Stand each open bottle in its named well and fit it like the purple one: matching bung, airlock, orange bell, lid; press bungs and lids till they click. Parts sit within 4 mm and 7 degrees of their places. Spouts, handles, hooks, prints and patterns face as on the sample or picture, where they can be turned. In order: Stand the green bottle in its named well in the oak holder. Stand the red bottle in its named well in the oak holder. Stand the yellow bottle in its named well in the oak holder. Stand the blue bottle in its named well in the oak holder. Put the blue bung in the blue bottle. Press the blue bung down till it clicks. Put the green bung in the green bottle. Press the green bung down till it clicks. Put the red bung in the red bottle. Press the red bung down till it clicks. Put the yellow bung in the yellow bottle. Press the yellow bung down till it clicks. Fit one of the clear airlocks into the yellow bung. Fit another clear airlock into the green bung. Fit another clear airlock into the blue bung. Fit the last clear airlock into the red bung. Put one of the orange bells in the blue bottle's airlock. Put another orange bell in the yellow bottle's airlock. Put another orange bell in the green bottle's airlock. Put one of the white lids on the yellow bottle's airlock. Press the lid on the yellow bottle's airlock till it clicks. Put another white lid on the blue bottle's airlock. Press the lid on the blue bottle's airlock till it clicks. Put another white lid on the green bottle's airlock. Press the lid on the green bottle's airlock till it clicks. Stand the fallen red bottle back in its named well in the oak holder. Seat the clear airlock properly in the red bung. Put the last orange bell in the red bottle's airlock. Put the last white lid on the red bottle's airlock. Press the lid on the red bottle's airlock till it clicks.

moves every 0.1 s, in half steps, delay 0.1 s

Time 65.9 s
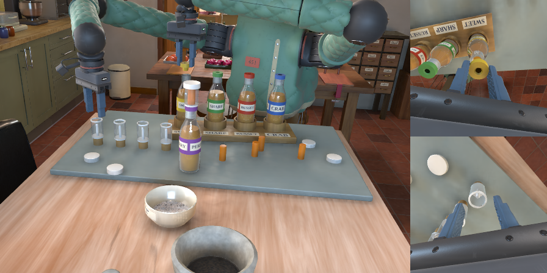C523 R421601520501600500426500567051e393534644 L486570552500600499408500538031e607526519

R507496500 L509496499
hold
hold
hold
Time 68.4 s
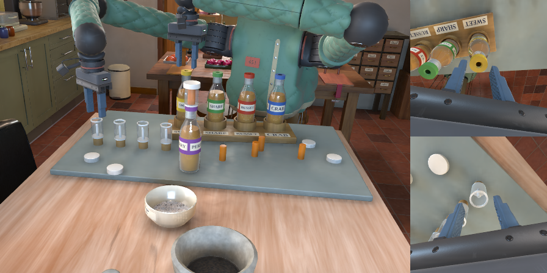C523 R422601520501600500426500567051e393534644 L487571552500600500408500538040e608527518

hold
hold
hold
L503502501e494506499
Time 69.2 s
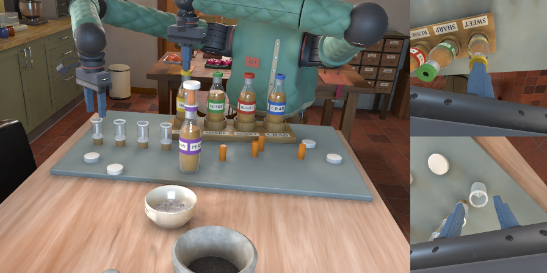C523 R422601520501600500426500567051e393534644 L487573552500600500408500538000e608527518

L503518501
L503524501
L503526501
L503530501
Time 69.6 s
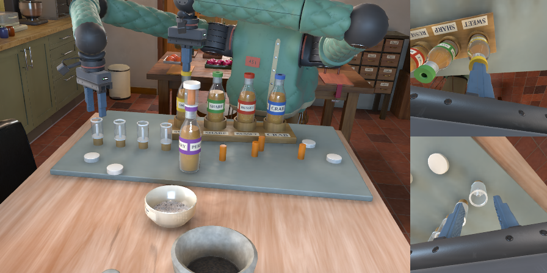C523 R422601520500600500426500567051e393534644 L487574552500600500407500538000e608528518

R502498499 L503534501
L503536501
hold
hold
R503510501 L503514501
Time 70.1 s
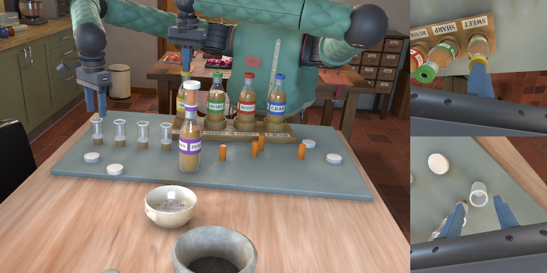C523 R422601520500600500426500567051e393534643 L487574552500600500407500538000e607529518

R501522502 L504492500
R501530502 L515470493
R504526502498500501500 L528452485e524484501
R508524505 L556456470e552490496
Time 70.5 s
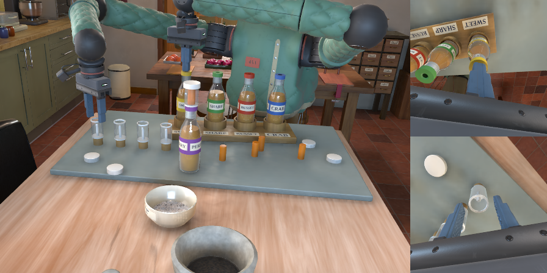C523 R421606520501600501426500567051e393536643 L487572551501600500408501538000e608528518

R506522506 L579474453498500501536e574508490
R504520502 L594494439e588526486
R504514500500500500476 L594510432e590534486
L593522433e590538489
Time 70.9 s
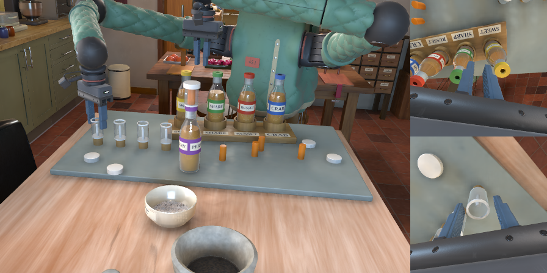C523 R422611520500600500426500567051e392538643 L501567543500600499408500538027e624527517

L593524433e590538493
L591524438e588538497
L593526437e587540500
R501498502501500502492 L593530437e585538504
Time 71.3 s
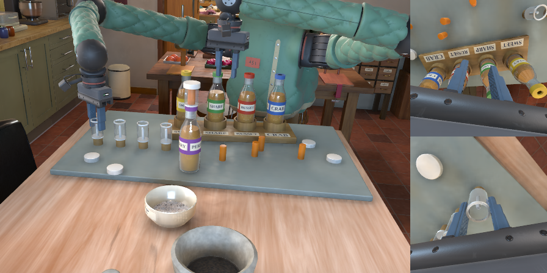C523 R422612520500600500426500567034e392539643 L519572529500600499408500538036e644533516

R503494501 L594532435
R503470501e509490485 L590530437
R505442504e510480489 L592534436
R518424510500496500500e510472494 L590536437
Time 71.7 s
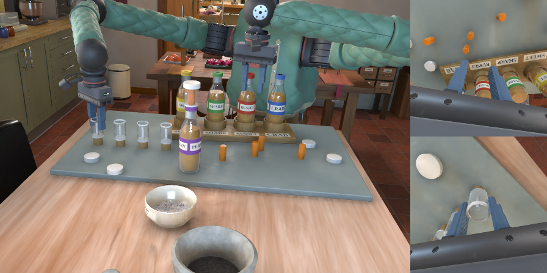C523 R422611520500600500426500567034e393538643 L537579515500600500408500538036e663540518

R538420519500494500500 L590536439
R557418528500492500500 L588542441
R569418535500490500500 L583546444
R578420538500488500500 L568548450e545532515
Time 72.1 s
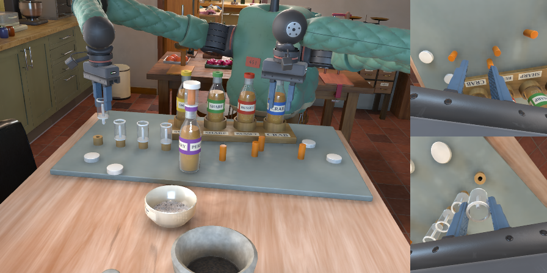C523 R429595523500600500424500565034e393531646 L556587502500600500408500538036e680548522

R580420542502488499500 L552548463
R583422543502488499500e516464495 L533542477500500500500
R581426544502488499500e516464492 L517532489
R583428543500486500500e516466492 L506518499
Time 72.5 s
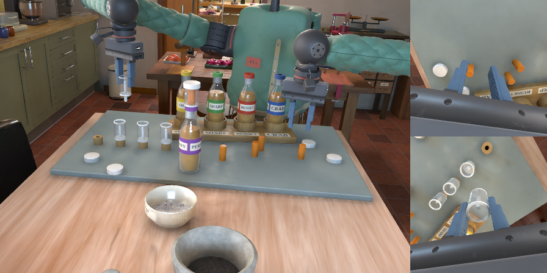C523 R445579531500600500419500558034e395524649 L567597494500600500408500538036e689553526

R584428544500486500500e517468489
R588430547500486500500e519468488
R587432545502486499500e521466485
R591438547502486499500e522468482
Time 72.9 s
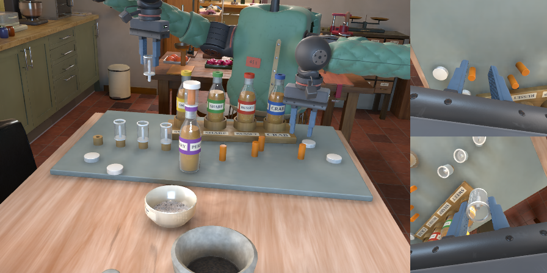C523 R462565540499600500413499550033e398516650 L568600493500600500408500538036e690554526

R590446546501486497500e523470481
R583466543499488498500e521478480
R570486537500490500500e517486478
R550508528500492500500e510498478
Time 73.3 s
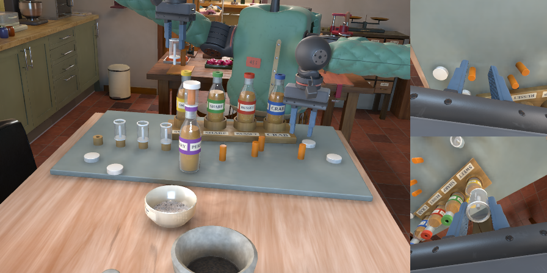C523 R480555549500600500409500541033e402509649 L568600493500600500408500538036e690554526

R529520517e504504481
R511518510e499510484
R501506506e500508488
hold
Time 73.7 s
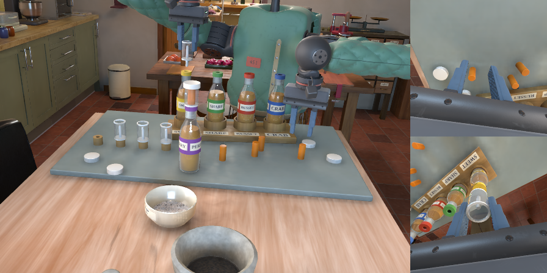C523 R487558552500600500408500538033e403508647 L568599493500600500408500538036e690554526

hold
hold
hold
R497498502
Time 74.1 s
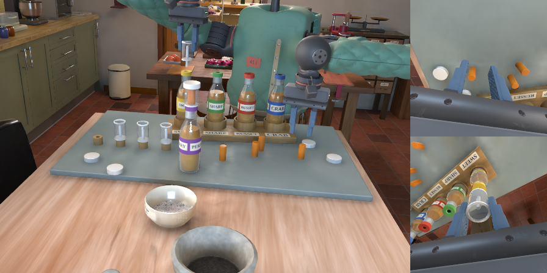C523 R487558552500600500408500538033e403508647 L568599493500600500408500538036e690554526

R495500503 L497498502
hold
L498496504
hold
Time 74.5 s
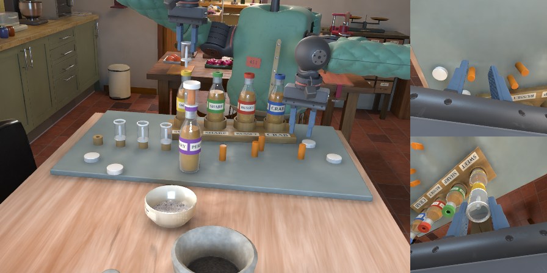C523 R487558552500600500408500538033e403509647 L567600493500600500408500538036e689554526

hold
R500506504
R500514504502498499500
R500520504
R499522503
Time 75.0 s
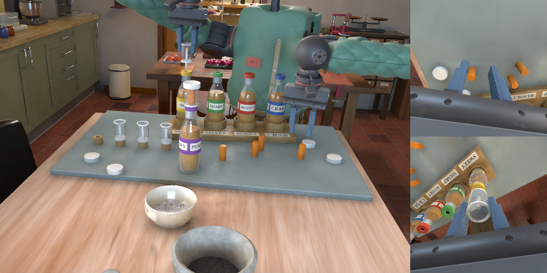C523 R487560553500600500407500538033e402509647 L568599493500600500408500538036e689554526

R499526503
R499530503
R499532503e499514487
R499530503
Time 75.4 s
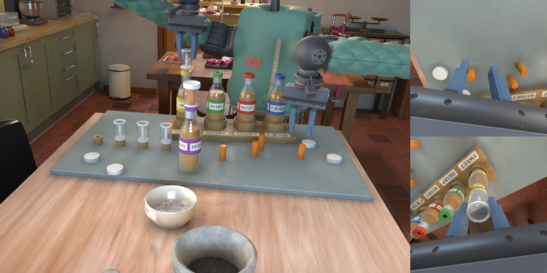C523 R487564553500600500407500537033e401512646 L568599494500600500408500538036e689554526

R499520503
R499516503500500500500
R499510503
R499502503500500500513
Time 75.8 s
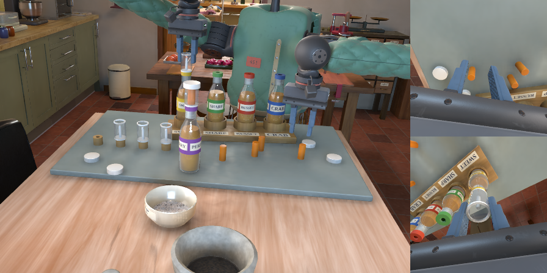C523 R487567553500600500407500537033e401512646 L568599494500600500408500538036e689554526

hold
hold
hold
R500492504
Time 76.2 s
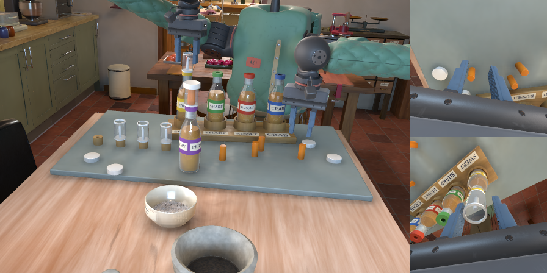C523 R487567552500600500407500537046e401513646 L567600493500600500408500538036e689554526

R500468504
R499444503e510482496
R491430496500502500500e512478497
R480434487500506500500e510484496
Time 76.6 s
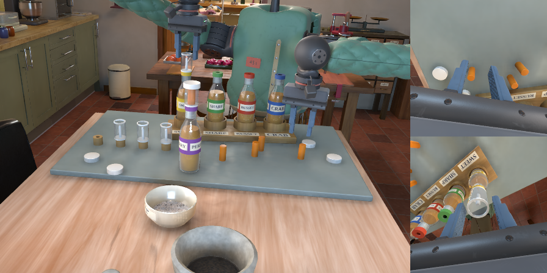C523 R487562553500600500407500537046e402510647 L567599493500600500408500538036e689554526

R460454473500510500500e505498492
R441480462500512500504e500510488
R427514451500514500500e493522485
R421538448500516500500e490530480
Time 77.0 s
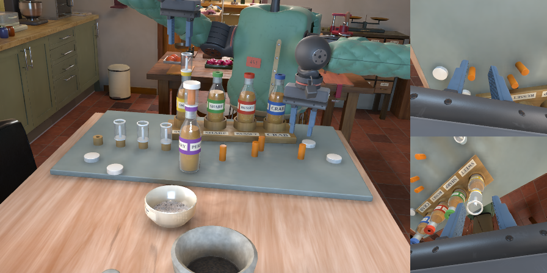C523 R480553547500600500410500543046e403508648 L568599493500600500408500538036e689554526

R423556449500516500500e487538480
R425564452498516501500e490540476
R430572452498516501500e492542472
R431574453498514501500e494540471
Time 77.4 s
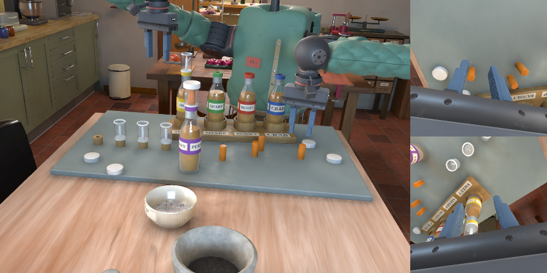C523 R464563536500600500415500553050e400515646 L567600493500600500408500538036e689554526

R434576454500514500500e494542468
R434578454500514500500e496542467
R438580456498514501500e497544464
R443580462498512501500e498544466
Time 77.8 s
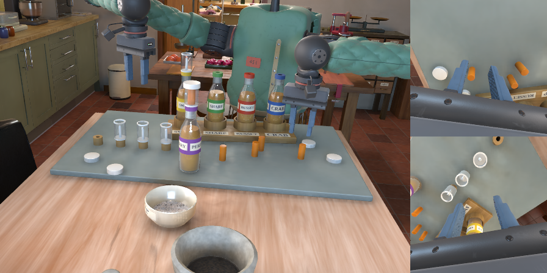C523 R450579526501600501421500561050e398522642 L567599493500600500408500538036e689554526

R456576471498510501500e499540468
R468566480498506501500e501534471
R485554491
R493536497
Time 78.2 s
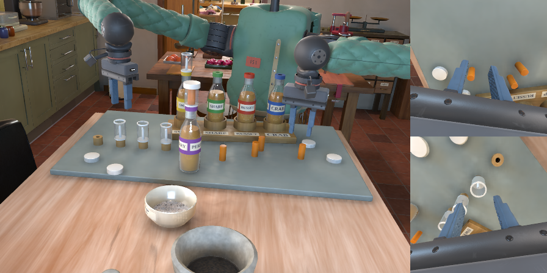C523 R440595519500600500425500567050e397529639 L567599493500600500408500538036e689554526

R498518501
hold
R502498503500502500500
hold
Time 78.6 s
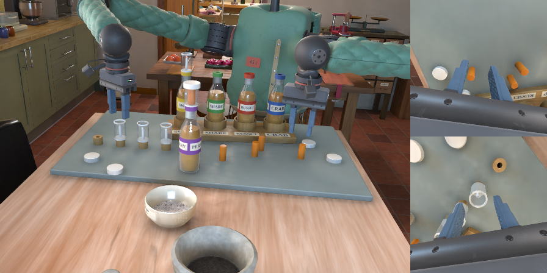C523 R439601519500600500425500567050e397531638 L567599494500600500408500538036e689554526

R501496502500500500500
R501498502
R501510502
R501522502
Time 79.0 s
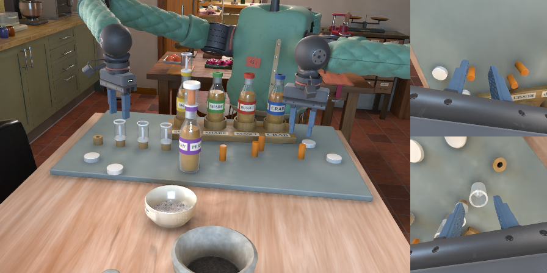C523 R440601519500600500426500567050e397531638 L567599493500600500408500538036e689554526

R499530503
R499530503
R499532503
R501528502
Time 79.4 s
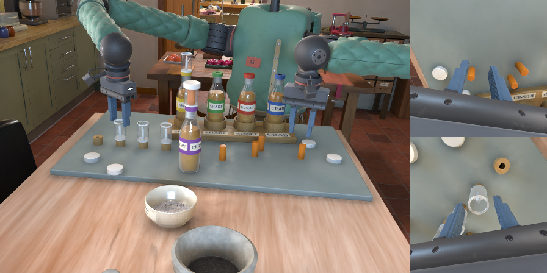C523 R439607519500600500426500567050e396534637 L567599493500600500408500538036e689554526

R501520502e506510482
R500512504
R500504504
R501500502
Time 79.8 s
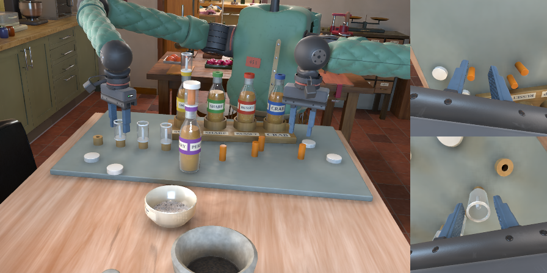C523 R439612519500600500426500567050e396535637 L567599493500600500408500538036e689554526

R501498502500500500476
hold
hold
R501496502
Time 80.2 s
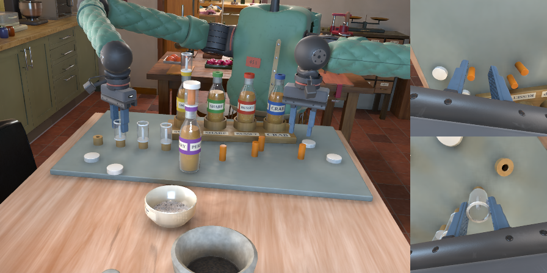C523 R439612519500600500426500567034e396536637 L567599493500600500408500538036e689554526

R501492502
R501468502500500500492
R502440503
R511420503
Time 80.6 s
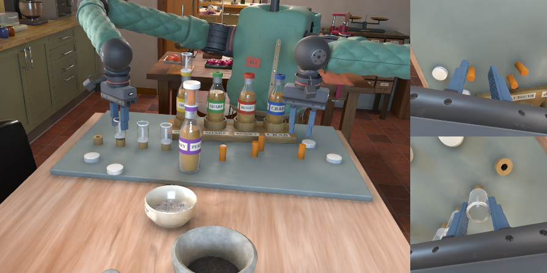C523 R440609518500600500426500567033e396535637 L567600493500600500408500538036e689554526

R524416504500498500500e518466487
R545414505500494500500
R564414508500492500500
R580418511500490500500
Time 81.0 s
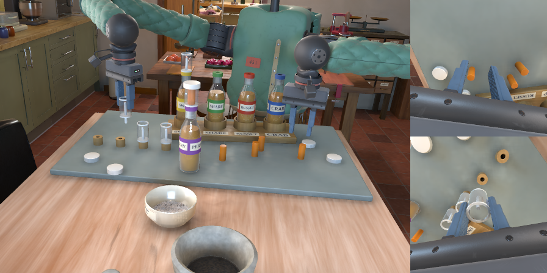C523 R446592519500600500424500565033e398528637 L567599494500600500408500538036e689554526

R588422516500490500500
R591428521500488500500e530464472
R591430526500488500500e531462474
R593432532500488500500e529464475
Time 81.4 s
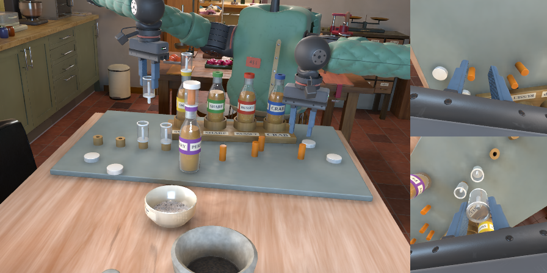C523 R463577522500600500419500559033e403520635 L567600493500600500408500538036e689554526

R594434538500488500500e528468478
R593438543501488497500e526468481
R592442549501488497500e527470483
R587446556502486499500e524472485
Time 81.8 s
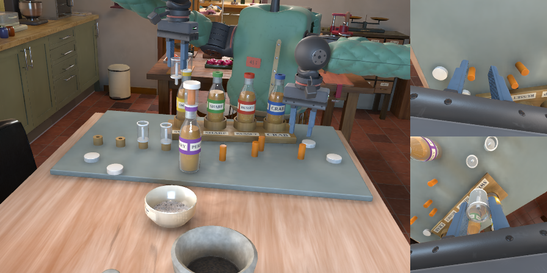C523 R483564530500600500415500552033e408511633 L568599493500600500408500538036e689554526

R586450562500486500500e523474488
R585458568500486500500e521474492
R579466571500488500500e519478493
R569482570502488499500e514486492
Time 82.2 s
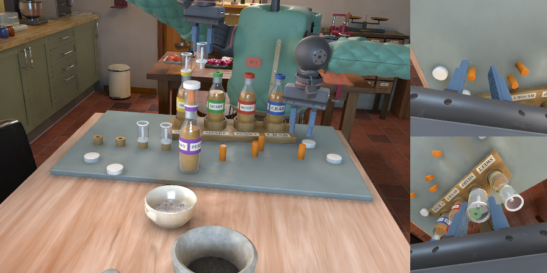C523 R501555542499600500410500543033e412504633 L568600493500600500408500538036e689554526

R557498561502490499500e509492492
R536516543
R520522525499496498500
R507516512
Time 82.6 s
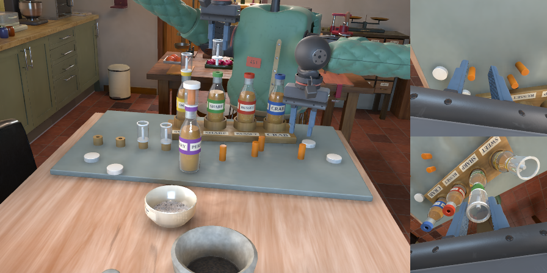C523 R511556552499600500408499538033e414501633 L568599493500600500408500538036e689554526

hold
hold
hold
hold
hold
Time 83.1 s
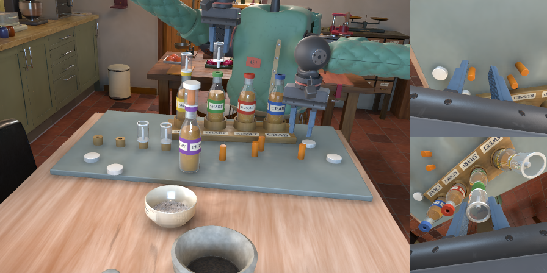C523 R512558553500600500407500537033e414502633 L568599493500600500408500538036e689554526

R499508503
R499518503
R498524504
R498522504500502500500
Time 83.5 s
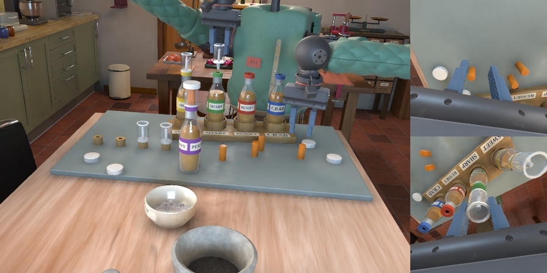C523 R512560553500600500407500537033e414502632 L568599493500600500408500538036e689554526

R499526503e500512486
R499530503
R499532503
R499530503
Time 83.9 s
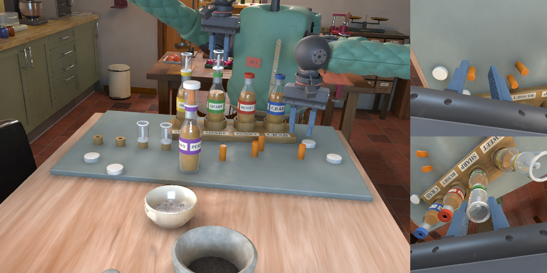C523 R512564553500600500408500538033e413504632 L568599494500600500408500538036e689554526

R499522503
hold
R499510503
R499504503500500500513
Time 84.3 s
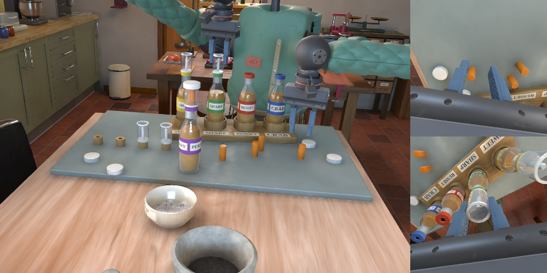C523 R512567553500600500408500538033e413505631 L568599494500600500408500538036e689554526

R499502503
hold
hold
R499494506
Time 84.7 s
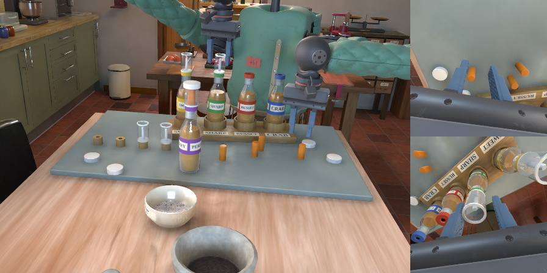C523 R512567553500600500408500538046e413505631 L567600493500600500408500538036e689554526

R499470506e503494498
R498448504e508486502
R493438497e510484501
R486444490500502500500e506492499
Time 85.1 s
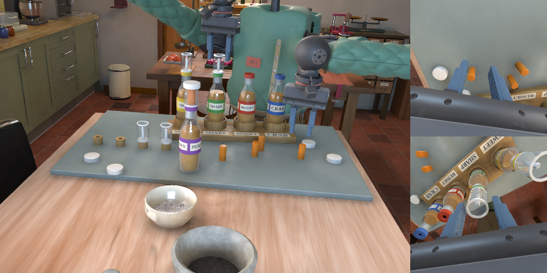C523 R512562553500600500408500538046e413503632 L567599493500600500408500538036e689554526

R471462473500508500500e501500494
R453488459500512500504e496514490
R440516445500516500500e492526484
R434538440500516500500e490534480
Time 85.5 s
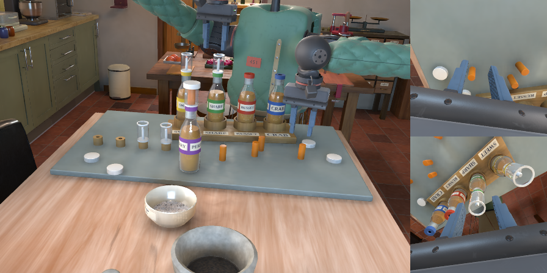C523 R507555547500600500409500542046e414502633 L568599493500600500408500538036e689554526

R434552440500518500500e490538476
R435562441500518500500e490542473
R439564444498516501500e492542472
R440570445498514501500e493544469
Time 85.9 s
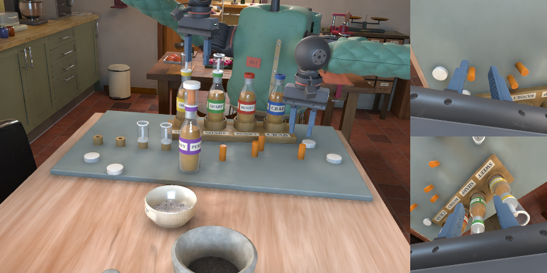C523 R494565535500600501415500553050e411508631 L567600493500600500408500538036e689554526

R444572448498514501500e494544468
R446576451500514500500e496544467
R451578455498514501500
R457580461497512499500
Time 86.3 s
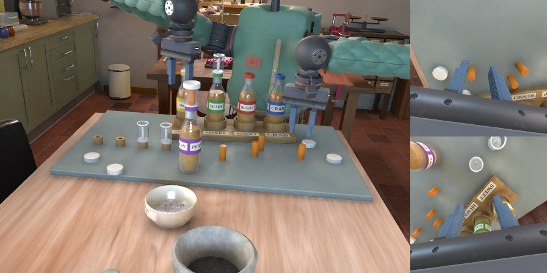C523 R482580523500600501421499562050e409515627 L568600493500600500408500538036e689554526

R468572471497508499500
R477562482500506500500
R488550491e505528474
R494534499e504518481
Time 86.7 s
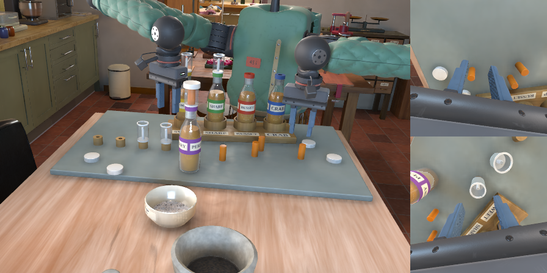C523 R475596516500600501425500567050e408524623 L567599493500600500408500538036e689554526

R499516503
hold
hold
hold
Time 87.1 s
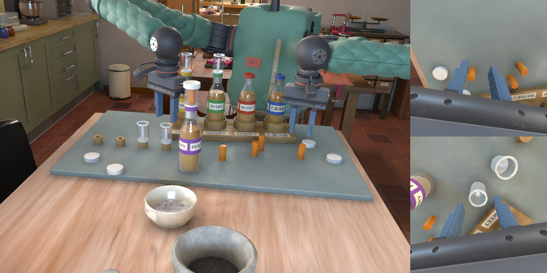C523 R474601516500600501426499567050e408525622 L568599493500600500408500538036e690554526

R498512501
R498524501
R499532503
R499530503
R499530503
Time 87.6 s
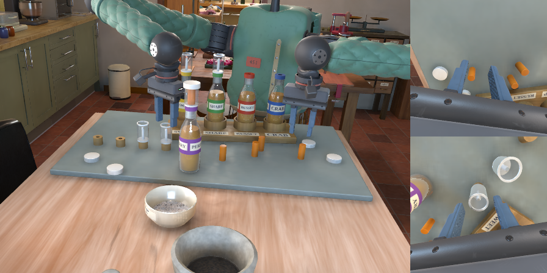C523 R474605515500600501426499567050e407527621 L568600493500600500408500538036e689554526

R498528504
R499520503
R499514503497502499500
hold
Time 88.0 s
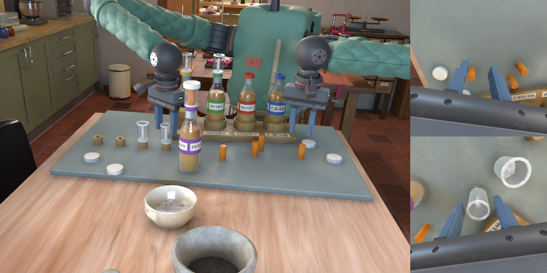C523 R474611515500600501426499567050e407530620 L568599493500600500408500538036e689554526

R498500504500500500500
hold
R499498503500500500476
hold
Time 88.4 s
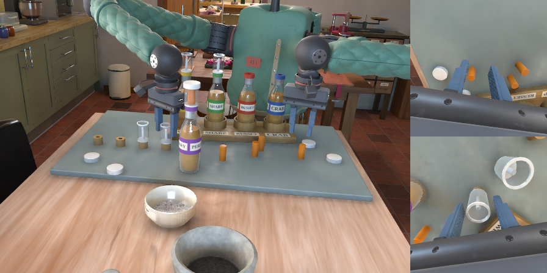C523 R474612515500600500426500567050e407531620 L568599493500600500408500538036e689554526

hold
hold
hold
R499496503500500500492
R499482503e508496490
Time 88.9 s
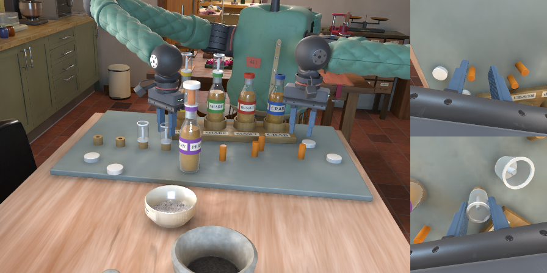C523 R474612515500600500426500567034e407531620 L568599493500600500408500538036e689554526

R499456503e510484494
R506436506e511476498
R522430512500498500500
R542430521500494500500
